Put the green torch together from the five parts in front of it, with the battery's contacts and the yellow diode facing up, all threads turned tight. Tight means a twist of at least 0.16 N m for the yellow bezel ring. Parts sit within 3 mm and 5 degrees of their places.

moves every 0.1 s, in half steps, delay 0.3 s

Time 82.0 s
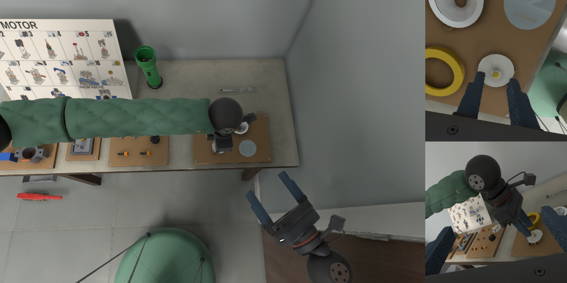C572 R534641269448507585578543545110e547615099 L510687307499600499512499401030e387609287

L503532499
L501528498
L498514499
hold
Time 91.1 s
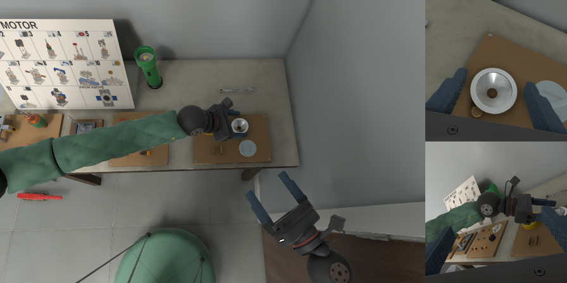C572 R534641269448507585578543545110e547615099 L529690326574563521528500404072e376628264

hold
L499496497
L499496497500500500485
hold
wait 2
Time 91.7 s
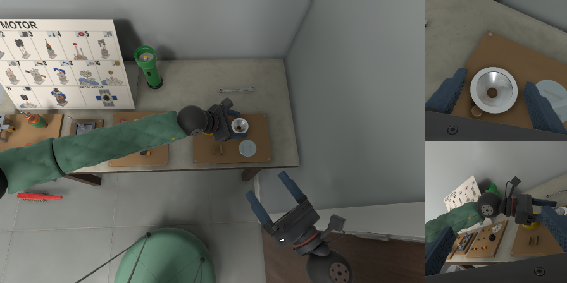C572 R534641269448507585578543545110e547615099 L529691326574563521528500404072e376628264

hold
hold
L498484499
L498460499
L490438502
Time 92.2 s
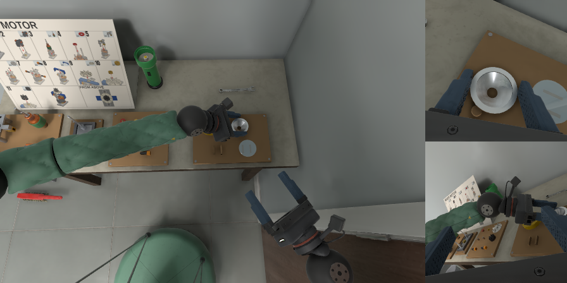C572 R534641269448507585578543545110e547615099 L529691326574563521528500404059e376628264

L479428508500496500500
L454432522500492500500
L428438537499486502500e445492501
L405444549499482502500e434490498
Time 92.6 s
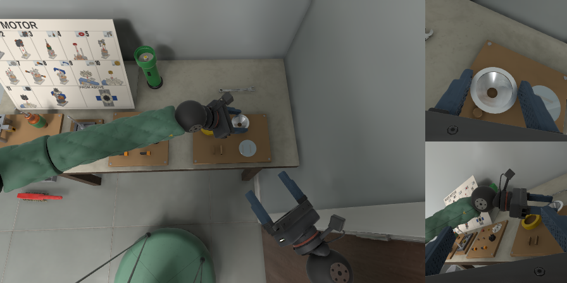C572 R534641269448507585578543545110e547615099 L528682326574563522528500404059e374627265

L400448551499480502500e436490492
L400450551500478500500e437490491
L402448552500478500500
L399448553502480501500
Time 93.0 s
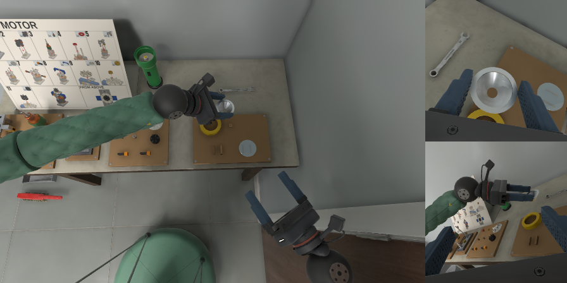C572 R534641269448507585578543545110e547615099 L512670335571565529538500408059e362626264

L399446553502480501500
L397448554500478500500
L400448551500478500500
L395454553501480498500e444478494
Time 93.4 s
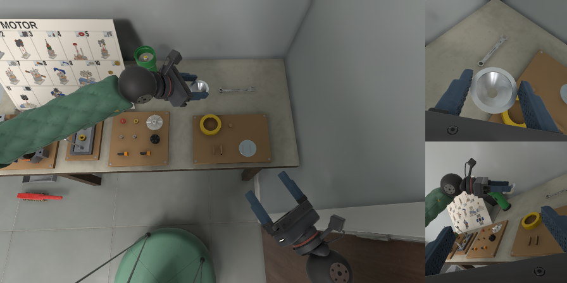C572 R534641269448507585578543545110e547615099 L494661345566565538550500414059e348624262

L392464556503480499500e442478493
L395482553503480499500e451484488
L398498550501480498500e459490483
L414506544501482498500e469492485
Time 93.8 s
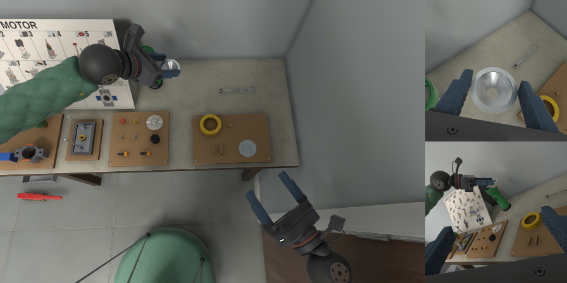C572 R534641269448507585578543545110e547615099 L470650358558565549564500424059e336620259

L436508534503486499500
L462504519
hold
L496498500500498500500
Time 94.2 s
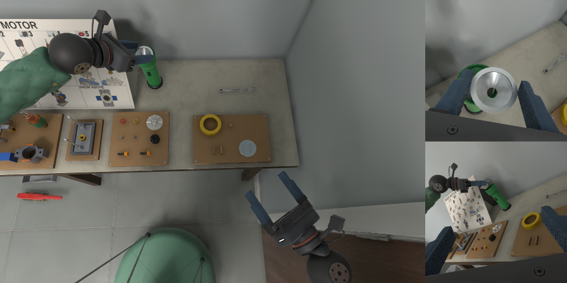C572 R534641269448507585578543545110e547615099 L452649367552564556573500432059e326617256

hold
hold
L506506507500498500500
L512514514500494500500
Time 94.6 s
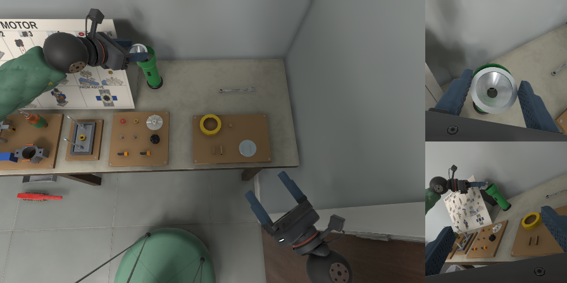C572 R534641269448507585578543545110e547615099 L447650370551563559576500435059e324617254

L515516515500492500500
L514514513500494500500
L506512507500496500500
L501508503
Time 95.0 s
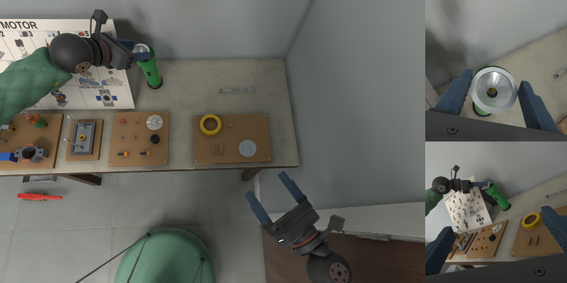C572 R534641269448507585578543545110e547615099 L448653372549563560578500437059e327619255

L498506499
L498504499
L497502497
L499500497
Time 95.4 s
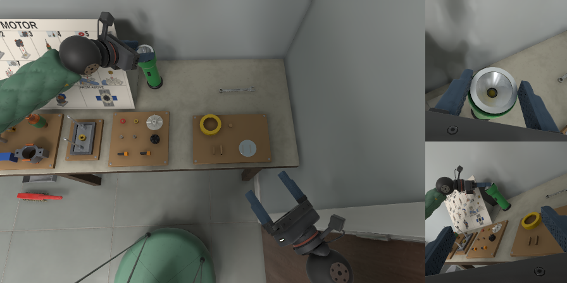C572 R534641269448507585578543545110e547615099 L450656374547563561579500439059e331621255

L499498497
hold
hold
L498498499500500500507
hold
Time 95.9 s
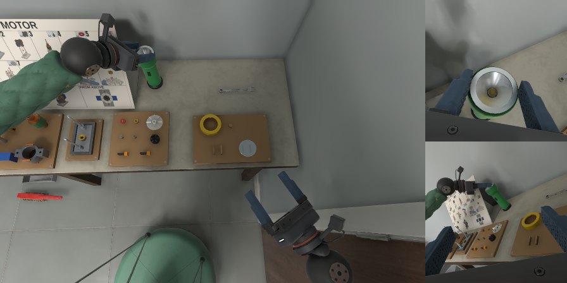C572 R534641269448507585578543545110e547615099 L450657374547563561579500439059e332621254

hold
L499496497
hold
hold
hold
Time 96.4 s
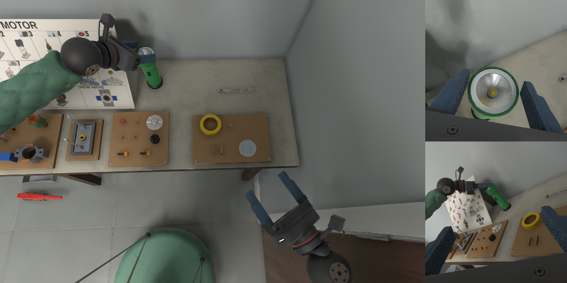C572 R534641269448507585578543545110e547615099 L450657374547564561579500439066e332621254

L502470494500502500506
L513448486500504500500
L545454460499510502500
L583480433499518502500e524502515
L604500418499522502500e536508513
L605512416499524502500
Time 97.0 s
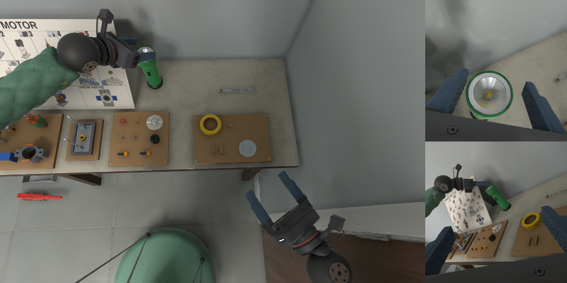C572 R534641269448507585578543545110e547615099 L451653373548564561579500438070e331620255

L603526416497524501500
L597536420497524501500
L597544420497524501500
L598548418499526502500e551514508
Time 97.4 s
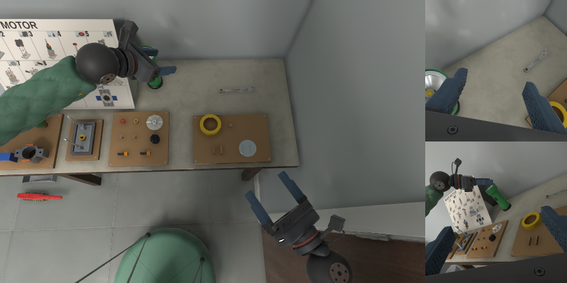C572 R534641269448507585578543545110e547615099 L468650360554565554570501429072e337622257

L594548421500524500500e551512508
L594546421500524500500e555512508
L595546419499524497500e558514507
L598544418499524497500e561512509
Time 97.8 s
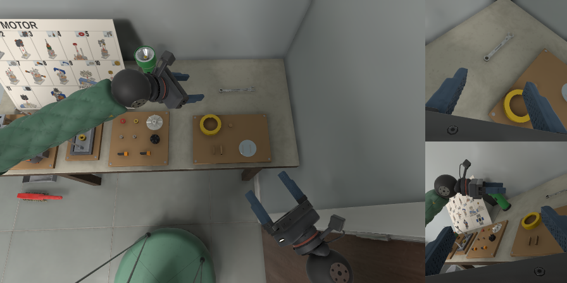C572 R534641269448507585578543545110e547615099 L492660341563566541554501416072e347626257

L594544421501524498500
L594546421501524498500
L584552429501522498500
L577556435502522496500
